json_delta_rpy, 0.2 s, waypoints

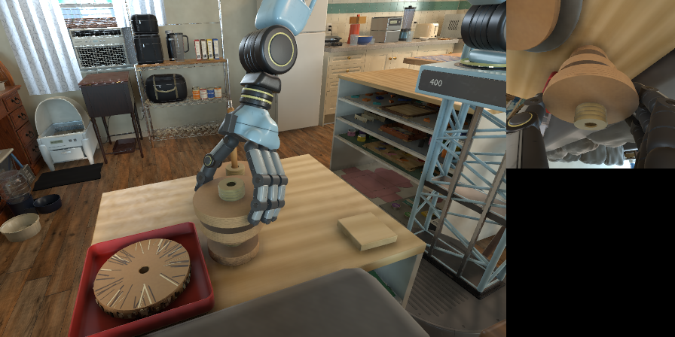R 821 39 129, 38 21 -90, -47 88 1, 145, tips 0 -87 176, 30 75 178, 0 81 178, -30 76 178. Base. Camera 962 481 431, -34 -82 -46, -91 40 -3

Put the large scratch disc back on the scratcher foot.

{"arm": {"position": {"x": 0.2, "y": 0.0, "z": 25.4}, "grip": 0.84, "thumb": {"thumb_x": 0.0, "thumb_y": 12.2, "thumb_z": 2.7}, "index": {"index_x": 0.0, "index_y": -9.5, "index_z": 1.0}, "middle": {"middle_x": 0.0, "middle_y": -11.6, "middle_z": 1.5}, "ring": {"ring_x": 0.0, "ring_y": -9.0, "ring_z": 0.9}}, "base": {"forward": -0.1, "left": 0.0, "turn_left": 0.0}}
